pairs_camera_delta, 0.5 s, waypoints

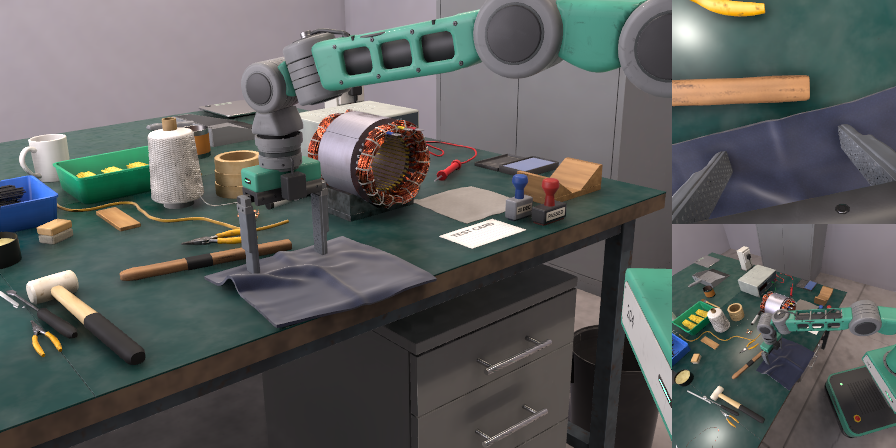R -74 48 1139, 5 94 33, 83 -22 51, 109. Camera 1194, -5 -94 -33

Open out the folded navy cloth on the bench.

position x=-2 y=-15 z=-12 rotation rx=+0.5 ry=+4.2 rz=+1.6
